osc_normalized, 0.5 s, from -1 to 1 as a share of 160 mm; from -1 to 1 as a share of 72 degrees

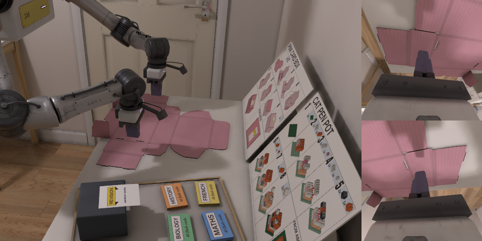R 485 -271 866, 0 8 -100, -7 -99 -8, 0. L 506 27 866, -1 -7 -100, -7 -100 7, 0. Base. Camera 728 -1199 1473, -9 86 -51, 99 12 3

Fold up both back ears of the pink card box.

[0.381, -0.228, -0.138, -0.055, 0.003, 0.000, 0.99, 0.409, 0.177, -0.139, 0.052, -0.003, 0.000, 1.00, 0.000, 0.000, 0.000]
